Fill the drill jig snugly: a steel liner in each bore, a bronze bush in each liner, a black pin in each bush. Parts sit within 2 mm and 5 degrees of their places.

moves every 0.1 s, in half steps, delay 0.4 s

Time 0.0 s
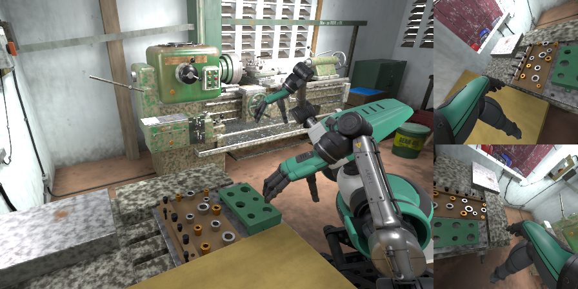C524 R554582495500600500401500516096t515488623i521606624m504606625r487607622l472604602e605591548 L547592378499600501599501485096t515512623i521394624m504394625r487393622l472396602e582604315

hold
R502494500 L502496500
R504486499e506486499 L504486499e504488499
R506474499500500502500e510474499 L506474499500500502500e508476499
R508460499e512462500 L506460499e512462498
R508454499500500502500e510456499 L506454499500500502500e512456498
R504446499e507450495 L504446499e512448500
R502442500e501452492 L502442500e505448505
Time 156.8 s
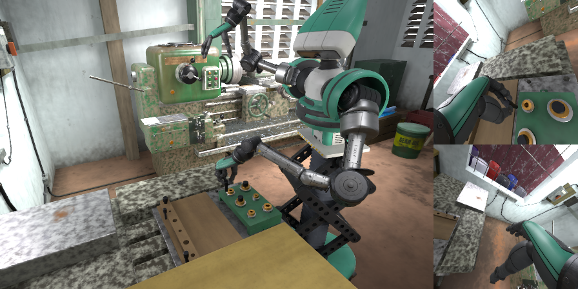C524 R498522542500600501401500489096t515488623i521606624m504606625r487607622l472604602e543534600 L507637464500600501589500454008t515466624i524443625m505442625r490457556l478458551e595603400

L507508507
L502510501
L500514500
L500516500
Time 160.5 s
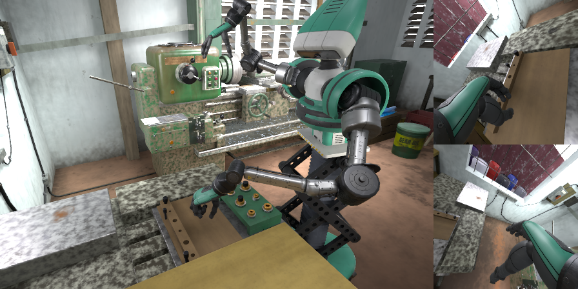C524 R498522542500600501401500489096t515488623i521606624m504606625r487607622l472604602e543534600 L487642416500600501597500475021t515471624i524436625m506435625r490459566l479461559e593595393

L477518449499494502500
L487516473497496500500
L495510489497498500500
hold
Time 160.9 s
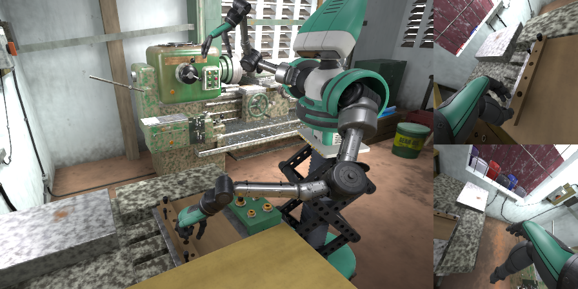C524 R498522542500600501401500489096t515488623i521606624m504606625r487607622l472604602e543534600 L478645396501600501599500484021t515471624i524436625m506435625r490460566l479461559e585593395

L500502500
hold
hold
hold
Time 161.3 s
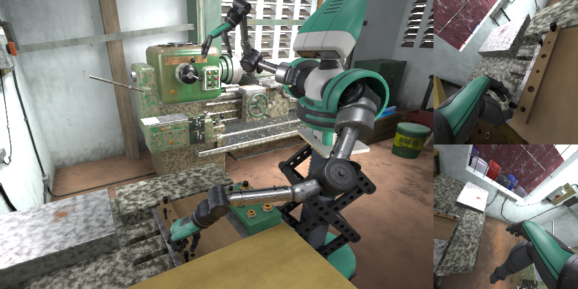C524 R498522542500600501401500489096t515488623i521606624m504606625r487607622l472604602e543534600 L474648389500600501599500487021t515471624i524436625m506435625r490460566l479461559e580592398

L502514501502500501500t500496500i500504500m500505500
L502528501
L502526501i500505500m500505500
L500512500t500497500i500505500m500505500
Lt500497500i500505500m500505500
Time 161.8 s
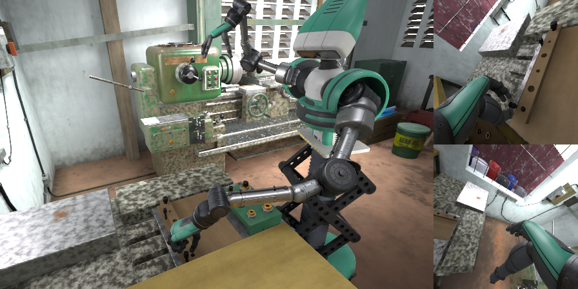C524 R498522542500600501401500489096t515488623i521606624m504606625r487607622l472604602e543534600 L474649389500600501599500487021t515471624i524436625m506435625r490460566l479461559e580592398

Lt500501500i500505500m500500499
Li499505500m500499499
Lt501495499i499502499m500504499
Lt501487497i499503498m500508498r500499498l500500498
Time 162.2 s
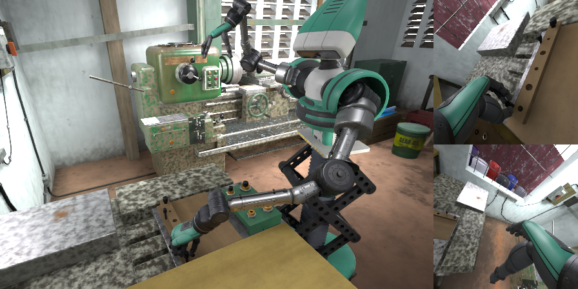C524 R498522542500600501401500489096t515488623i521606624m504606625r487607622l472604602e543534600 L474653389500600501599501487011t515468624i524441625m506441626r490460566l479461559e580593399

Lt502484496i499503498r500500497l501500497
Lt501486496i499504498m499507497
Li499505498m499509496r500500497l501499497
L500488500r500500497
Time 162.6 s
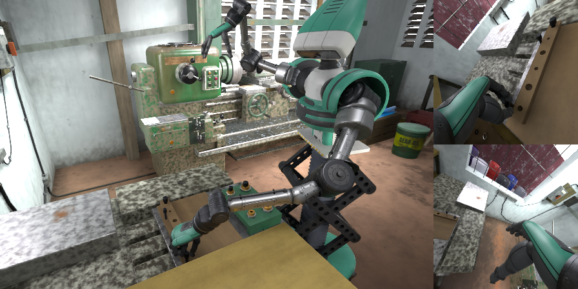C524 R498522542500600501401500489096t515488623i521606624m504606625r487607622l472604602e543534600 L474653389500600501599500487010t515469624i524445626m506441625r490460566l479461559e580594399

L500476500l500500498
L502462501t500488496r500500497l500500498
L505458503
L516460512t500486495m500510495r499499497l500499498
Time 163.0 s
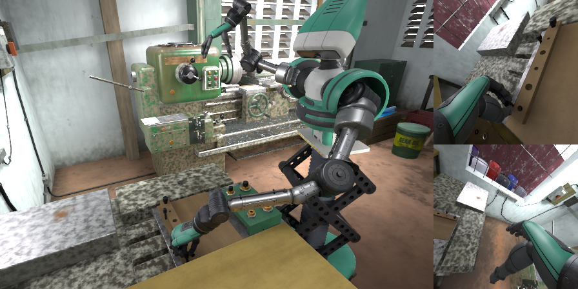C524 R498522542500600501401500489096t515488623i521606624m504606625r487607622l472604602e543534600 L474653389500600501599500487007t516466624i524445625m506442626r491460562l479461556e580594399

L530466524500504500500t500484495i498506498m499511495l500499498
L550470541500506500500t500483494i498507498
L566476555501508498500m499512494r500499499l500499499
L578480563501508498500l500499499
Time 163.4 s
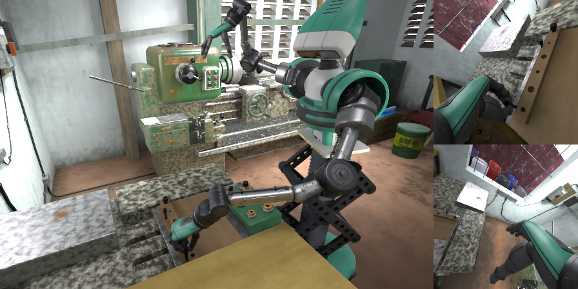C524 R498522542500600501401500489096t515488623i521606624m504606625r487607622l472604602e543534600 L475647389499600501599501487007t516465624i524445625m506442626r491460559l479460553e581592397

L580484567503508500500r500499499
L582486568503508500500
L582490568501508498500
L581490565501508498500e560464471
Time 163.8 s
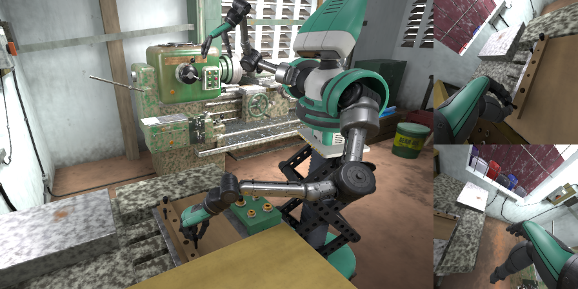C524 R498522542500600501401500489096t515488623i521606624m504606625r487607622l472604602e543534600 L484641396499600501599501484006t516465624i524446625m505442626r490459557l478459552e592592392

L583494567501510498500e554458472
L581494565501510498500
L578496566501508498500
L571496558503508500500
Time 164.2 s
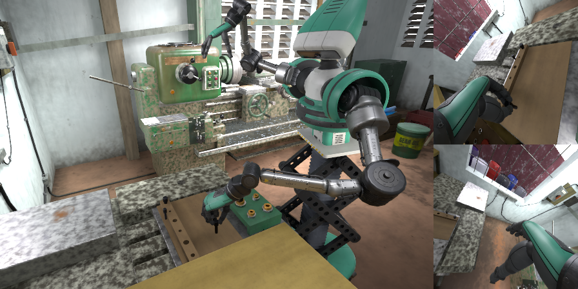C524 R498522542500600501401500489096t515488623i521606624m504606625r487607622l472604602e543534600 L500638409499600501598501479006t516465624i524446625m506442626r490458556l478458551e606589386

L562496551
L542498535500504500500t499483494i499505498r500499500
L522498518
L507500505
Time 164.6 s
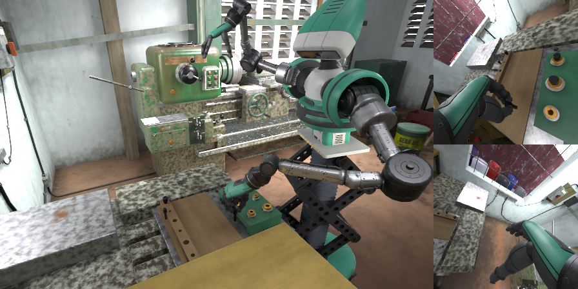C524 R498522542500600501401500489096t515488623i521606624m504606625r487607622l472604602e543534600 L516637422500600501596500473006t516465624i524446625m506442626r490458556l478458551e616580381

Lt498489496i499502499m500510495
L500502500
hold
hold
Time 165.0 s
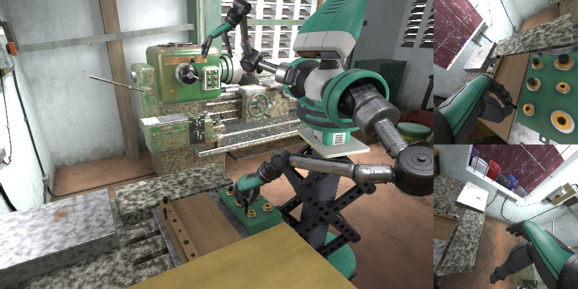C524 R498522542500600501401500489096t515488623i521606624m504606625r487607622l472604602e543534600 L525637430499600501595501470006t515465624i524446625m506442626r490457556l478458551e620575379

hold
L517500514
L532502528
L532504528
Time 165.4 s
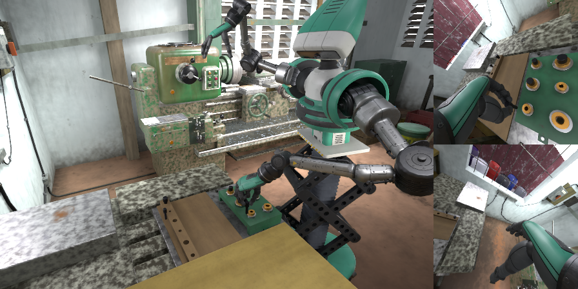C524 R498522542500600501401500489096t515488623i521606624m504606625r487607622l472604602e543534600 L525637430500600501595501470007t515466624i523445625m507442626r490457556l478458551e621575379

L520504517
L508508506
L502510501
L500514500
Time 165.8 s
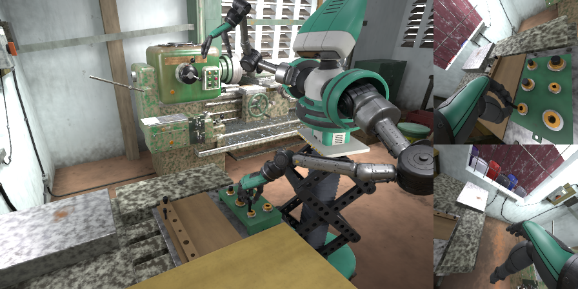C524 R498522542500600501401500489096t515488623i521606624m504606625r487607622l472604602e543534600 L529637433499600501595501470007t515466624i523445625m507442626r490457556l478458551e622575379

L500516500
L503522500t499487496m499511495
L501526498t499485495m499512494
L500530500t499483494i499503499
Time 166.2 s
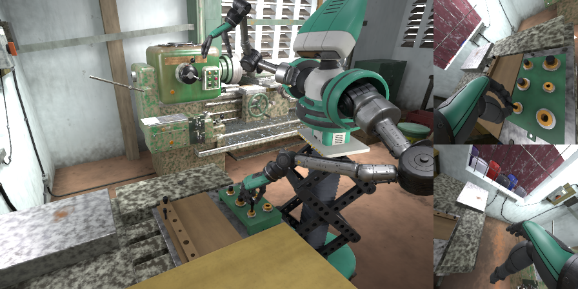C524 R498522542500600501401500489096t515488623i521606624m504606625r487607622l472604602e543534600 L530639435499600501595501470007t515466624i523446625m507442626r490457556l478458551e623575379

L500530500501502498500t499482494i499504499m499513493
L501532498
L501530498t499483494
L503522500
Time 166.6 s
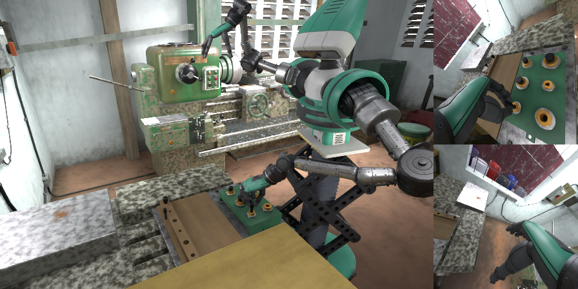C524 R498522542500600501401500489096t515488623i521606624m504606625r487607622l472604602e543534600 L530642435499600501595501470007t515466624i523446625m507443625r490457556l478458551e623578380

hold
hold
L501502498t500491497i500502499m499507497
L500498500t501500500i500501500m500501500
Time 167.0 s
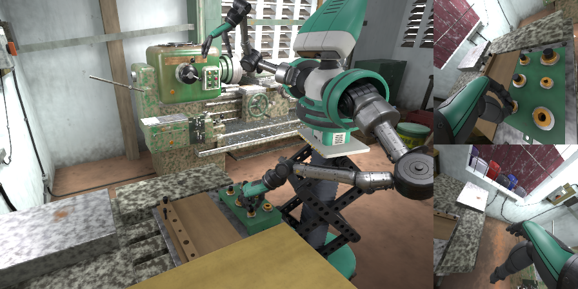C524 R498522542500600501401500489096t515488623i521606624m504606625r487607622l472604602e543534600 L530647435500600501595501469006t515466624i523446625m507443625r490457556l478458551e624581382

L500496500t500501500i500499500m500499500
L500492500t500502500i500498500m500499500
L500484500i500497500m500498500
L500474500t500502500i500497500m500498500
L494472501500498500500t500503500i500497500m500496499
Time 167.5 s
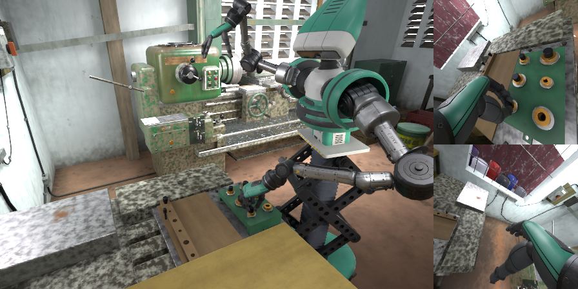C524 R498522542500600501401500489096t515488623i521606624m504606625r487607622l472604602e543534600 L530647435500600501595501469008t515467624i524446625m506442626r490457556l478458551e624581382

L484476501500496500500t500502500i500494500r500501502l501502502
L457482501500494500500r500502506l500501503
L434488502500492500500r500501504l501502506
L410490505500490500500i500498500r500501503l500501505
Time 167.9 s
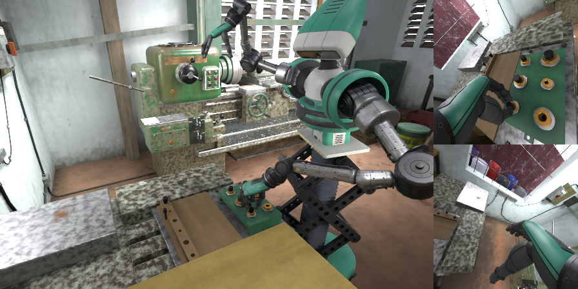C524 R498522542500600501401500489096t515488623i521606624m504606625r487607622l472604602e543534600 L530644435500600501595501469012t515469624i524443625m507439626r490457556l478458551e623579381

L399496507499488502500r500500502l500501502
L394498507499486502500l500500502
L394502508499486502500r500500502
L394504508499486502500r500500502
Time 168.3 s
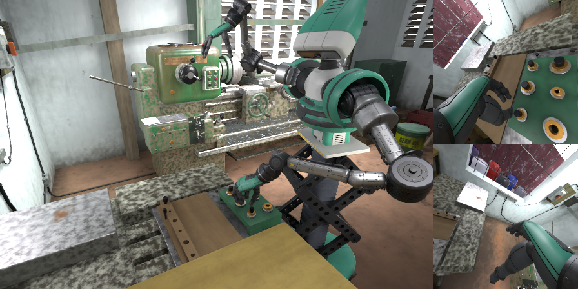C524 R498522542500600501401500489096t515488623i521606624m504606625r487607622l472604602e543534600 L523640435500600502596501473019t515471624i524437625m507436625r490459561l478460554e619585383

L395506506499486502500r500500502l500500501
L393508505499486502500r500500502l500500501
L393510505499486502500
L393512505499486502500r500501501
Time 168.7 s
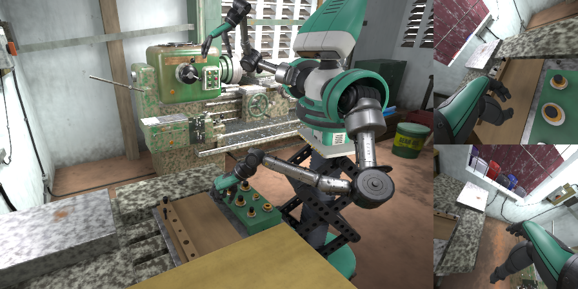C524 R498522542500600501401500489096t515488623i521606624m504606625r487607622l472604602e543534600 L502640437500600502598500481019t515471624i524436625m507436625r490459563l478461558e602599394

L393514505499486502500
L393516505499486502500
L394516503499486502500
L406518501498488503500
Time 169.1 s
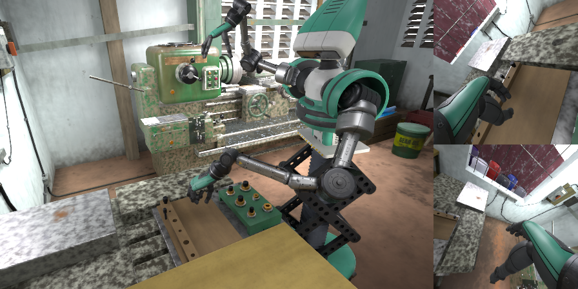C524 R498522542500600501401500489096t515488623i521606624m504606625r487607622l472604602e543534600 L481641438500600501599500490019t515471624i524436625m507436625r490459565l478461559e584602405

L421518500498490503500
L447520499499492502500
L471518499500494503500
L491514496
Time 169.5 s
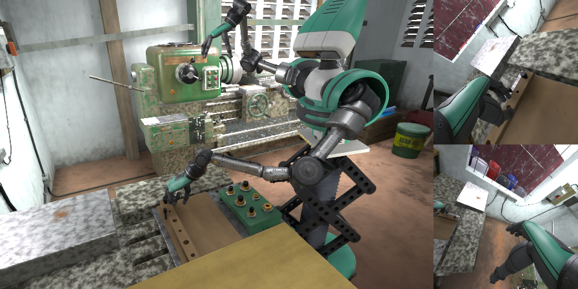C524 R498522542500600501401500489096t515488623i521606624m504606625r487607622l472604602e543534600 L459644440501600501600499499019t515471624i524436625m507436625r490460566l478461559e566598419

L498508496
hold
hold
hold
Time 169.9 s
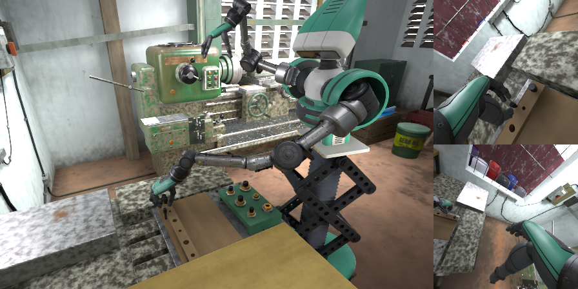C524 R498522542500600501401500489096t515488623i521606624m504606625r487607622l472604602e543534600 L448647441501600501600499504019t515471624i524436625m507436625r490460566l478461559e555591429

L503516500t500496500i500504500m500504500
L503528502501500498500
L503528502t500496500i500504500m500504500
Lt500496500i500504500m500504500
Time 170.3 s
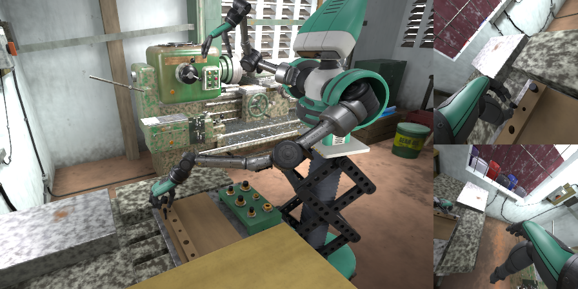C524 R498522542500600501401500489096t515488623i521606624m504606625r487607622l472604602e543534600 L447649441500600501600500504019t515471624i524436625m507436625r490460566l478461559e555591430

L500502500t500496500i500504500m500504500
L500500500t500496500i500505500m500504500
Lt500499500i500501500m499500500
Lt501494498i499502499m499502499
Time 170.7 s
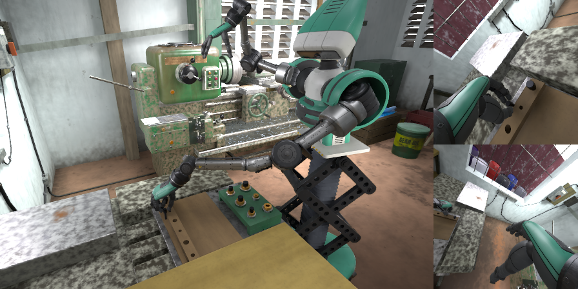C524 R498522542500600501401500489096t515488623i521606624m504606625r487607622l472604602e543534600 L448653441500600501600499504012t515467624i524440625m507440625r490460566l478461559e555591431

Lt501488496i498504498m499505498r500500497l501500498
Lt502484494i498507497m500507496
Lt501491497i499505498m500505498r500500497l501499497
L500498500t501491497i499506498m500505498r500500497
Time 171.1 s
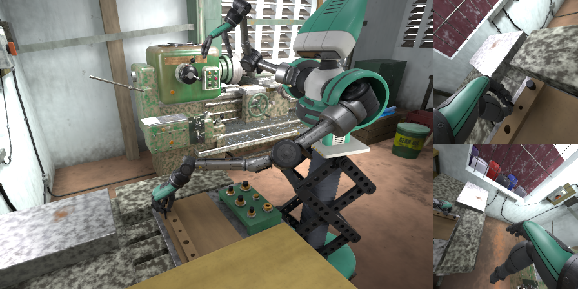C524 R498522542500600501401500489096t515488623i521606624m504606625r487607622l472604602e543534600 L447653441500600501600500504008t515466625i524443626m506443626r490460566l478461559e555591431

L500488500t500491497r500500497l500500498
L500476500r500500497l500500498
L502464501
L506460502500502500500r500499497l500499498
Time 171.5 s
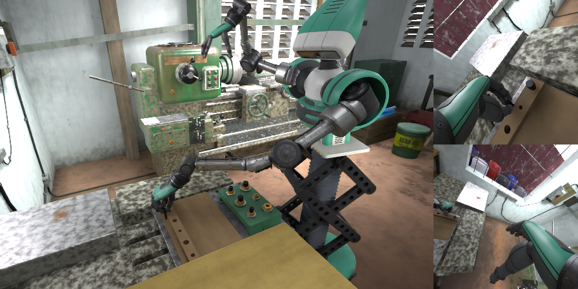C524 R498522542500600501401500489096t515488623i521606624m504606625r487607622l472604602e543534600 L447653441500600501600500504005t515463624i523443625m506443625r490460563l479460557e555591431

L522456504500506500500
L543458509500512500500
L573460515500522500500t500490497r499499499l500499498e557534438
L597462523501530498500t500488496i499507498m500506497e571534428
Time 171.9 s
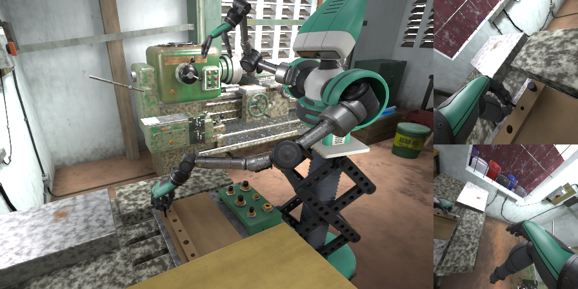C524 R498522542500600501401500489096t515488623i521606624m504606625r487607622l472604602e543534600 L447649441500600501600500504005t515464624i524443625m506443625r490460560l479460554e555591430

L612466526501534498500t501487496m500507497r500499499e578530428
L616468527501534498500t501486495i499508497r500499499e579522434
L616470527501536498500
L618474528501536498500i498507497r500499499
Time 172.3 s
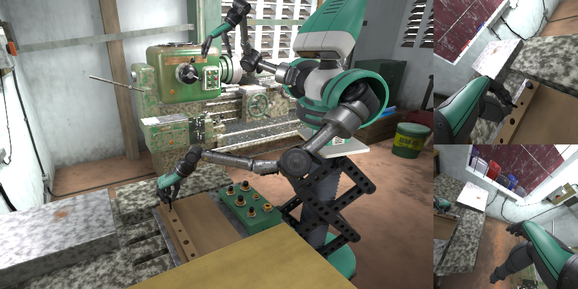C524 R498522542500600501401500489096t515488623i521606624m504606625r487607622l472604602e543534600 L455641442500600501600501497005t515464624i524443625m506443625r490459557l478459552e563596422

L618478528501536498500
L616480527502536497500
L616484527502536497500
L616490527501536498500
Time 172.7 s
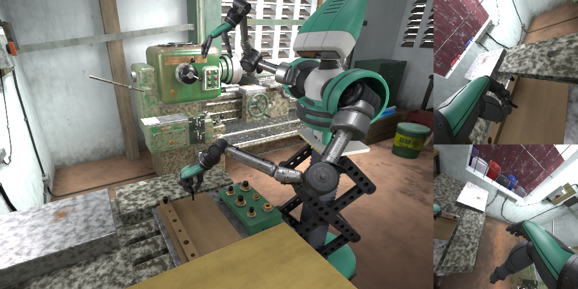C524 R498522542500600501401500489096t515488623i521606624m504606625r487607622l472604602e543534600 L477634447499600501596501474005t515463624i524444625m506443625r490458556l478458551e578601408

L618498528501536498500
L615504526501536498500
L604514523501532498500
L588524519501526498500
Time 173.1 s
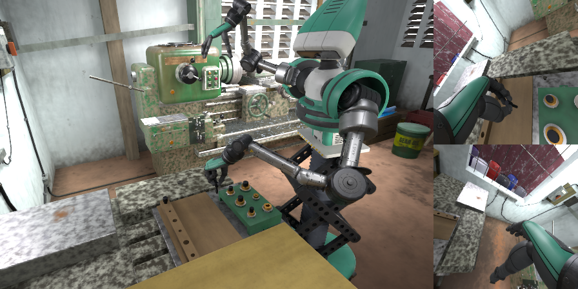C524 R498522542500600501401500489096t515488623i521606624m504606625r487607622l472604602e543534600 L500630452499600501587501451005t515463624i524443625m506443625r490458556l478458551e593600398

L559530513501518498500
L531528508501510498500
L510518503
L503510500
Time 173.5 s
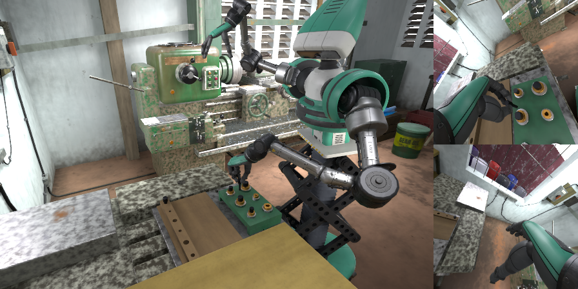C524 R498522542500600501401500489096t515488623i521606624m504606625r487607622l472604602e543534600 L523631457499600501573501432005t515463624i524443625m506443625r490458556l478458551e607594389

hold
hold
hold
L521500505
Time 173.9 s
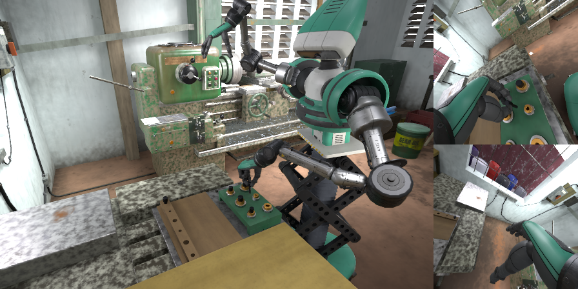C524 R498522542500600501401500489096t515488623i521606624m504606625r487607622l472604602e543534600 L531636459500600501567501426005t515463624i524443625m506443625r490458556l478458551e612591387

L539504508
L540504506
L525504503500502500500
L510506503
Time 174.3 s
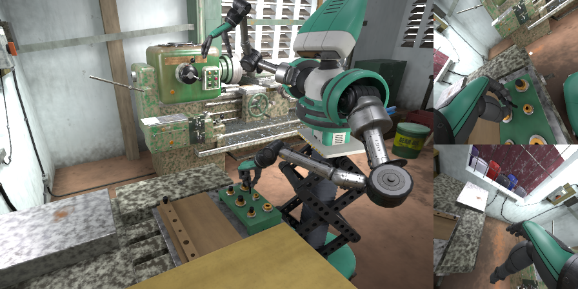C524 R498522542500600501401500489096t515488623i521606624m504606625r487607622l472604602e543534600 L531637459500600501568501426005t515463624i524443625m506443625r490458556l478458551e612591387

L503512502
L500514500
L501516498
L501520498
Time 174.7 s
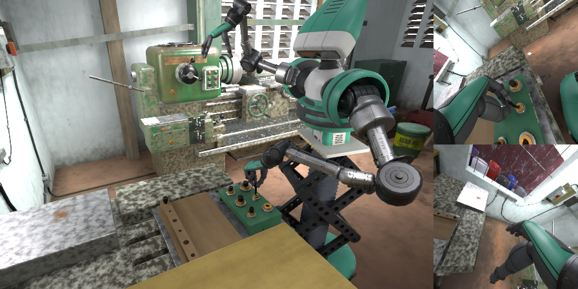C524 R498522542500600501401500489096t515488623i521606624m504606625r487607622l472604602e543534600 L537637460500600501567501426005t515463624i524443625m506443625r490458556l478458551e616588385

L503526500m499508496
L503530500
L501530498
L502532497
